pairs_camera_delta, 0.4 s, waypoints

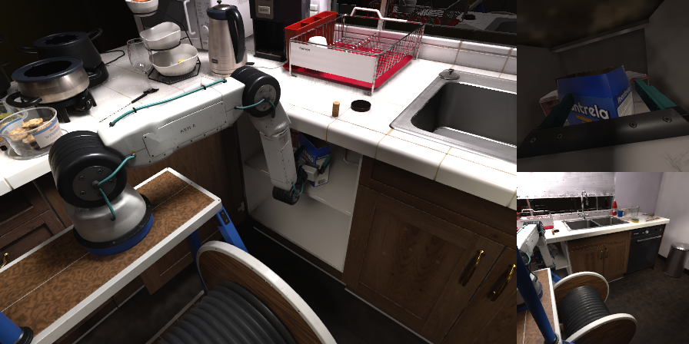R 225 -75 1248, 55 -66 51, 82 31 -48, 110. Camera 1410, -7 -78 -63

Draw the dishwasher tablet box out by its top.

position x=-3 y=+0 z=+0 rotation rx=+0.7 ry=+4.3 rz=+3.7
